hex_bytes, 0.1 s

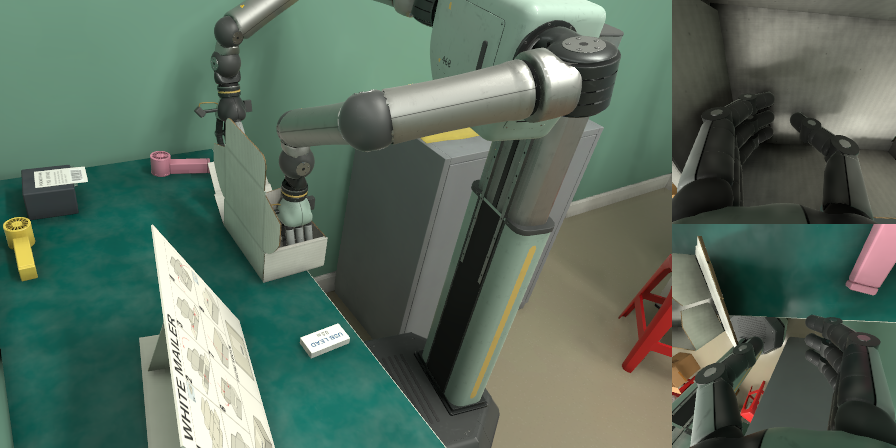R -190 721 1336, 15 96 -22, -50 27 82, 49, tips 0 -34 145, 23 33 146, 0 33 147, -23 33 147. L -15 802 1035, 1 100 -1, -51 1 86, 18, tips 0 16 143, 23 -19 146, 0 -19 146, -23 -19 146. Base. Camera 1622, 7 57 82, 99 -12 0

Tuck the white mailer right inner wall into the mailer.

7FD77F7EA79F8007FD9A5800800800800800800800800800800800800800800800800800800D398008008008008008008008008008008008008027FF7FE
